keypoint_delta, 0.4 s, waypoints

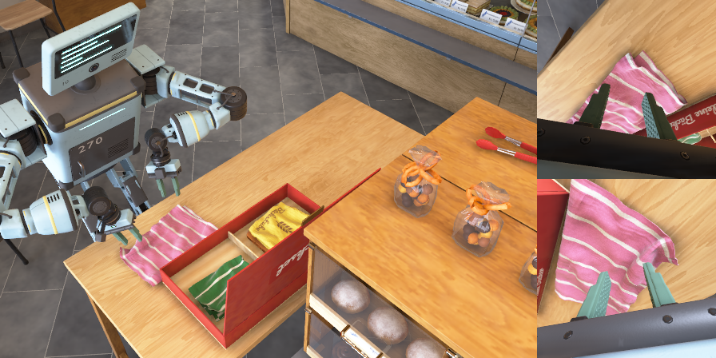R -481 1340 1115, 31 95 5, -95 31 -2, 44. L -382 1343 1333, 15 94 -32, 97 -20 -13, 44. Base. Camera 1433, -1 69 72, 100 2 0

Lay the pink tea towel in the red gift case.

R561487485482512515467503479 L488494473511505524493499491
